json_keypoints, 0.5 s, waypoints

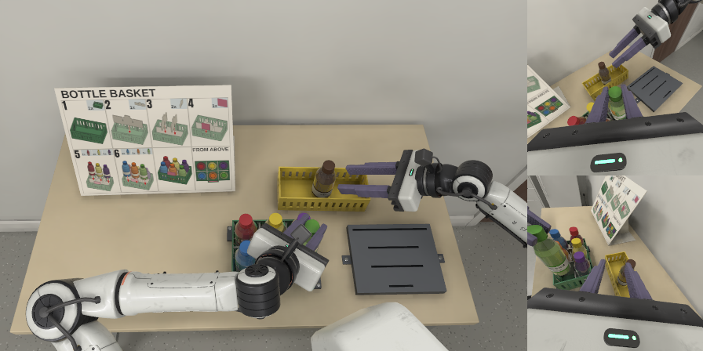R 556 -145 1007, 45 69 -57, 84 -55 0, 46. L 436 -30 1049, 60 -53 -60, -66 -75 0, 29. Base. Camera 112 141 1812, 51 -10 -85, -15 -99 3
{"right": {"points": [502.0, -227.6, 1075.9, 528.1, -127.1, 1007.2, 583.5, -163.5, 1007.0]}, "left": {"points": [363.0, 33.6, 1121.1, 419.5, -48.1, 1049.4, 451.7, -11.0, 1049.4]}, "base": [0.0, 0.0, 0.000]}

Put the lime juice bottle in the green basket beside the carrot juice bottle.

{"right": {"points": [501.8, -227.5, 1075.9, 527.9, -127.0, 1007.2, 583.4, -163.4, 1007.1]}, "left": {"points": [359.1, 35.8, 1075.1, 425.5, -35.2, 1004.1, 438.6, -20.1, 1004.1]}}
